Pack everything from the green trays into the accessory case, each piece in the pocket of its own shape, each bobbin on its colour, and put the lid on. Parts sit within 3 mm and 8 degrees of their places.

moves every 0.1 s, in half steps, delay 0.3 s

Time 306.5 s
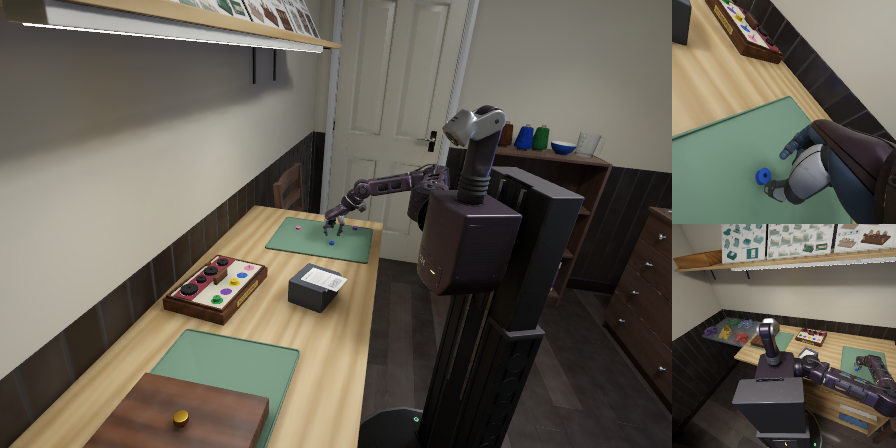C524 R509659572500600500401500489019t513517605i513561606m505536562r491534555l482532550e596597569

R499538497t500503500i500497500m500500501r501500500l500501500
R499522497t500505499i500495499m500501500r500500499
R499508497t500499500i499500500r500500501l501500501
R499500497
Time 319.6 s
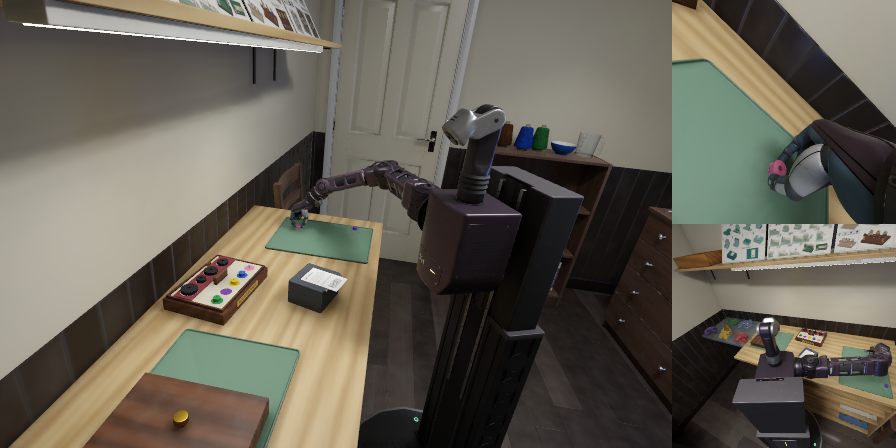C524 R475665600500600500401500516007t513525604i513553605m506537559r492534552l482533547e554597571

R470468397r499501499
R466486389
R466496387
R468500388
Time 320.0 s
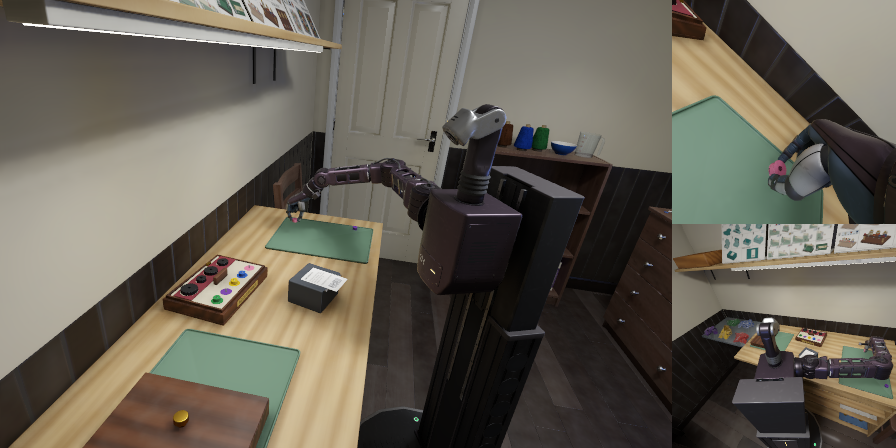C524 R471654588500600500401500516007t513525604i513553605m506537556r492534550l482534545e558596572

R468500388
R468500388498500499500
R466500387
R468500388
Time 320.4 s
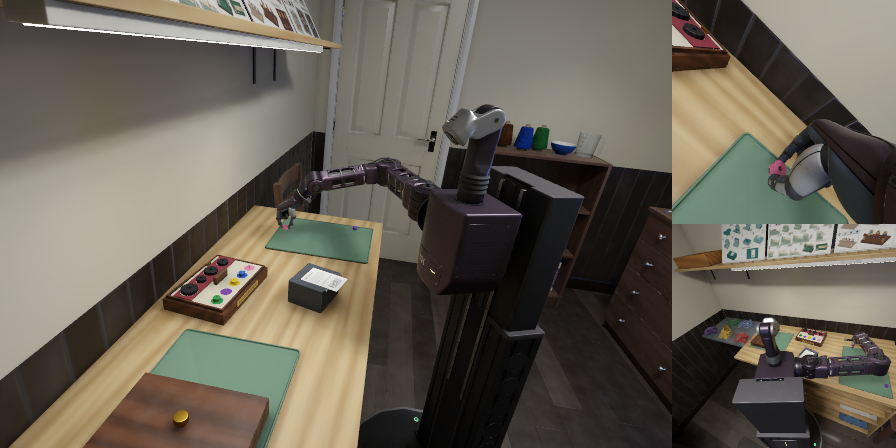C524 R464653566500600500401500516007t513525604i513553605m506537556r491535550l482534545e554595571

R468498388
R468498388
R468498388
R468500388
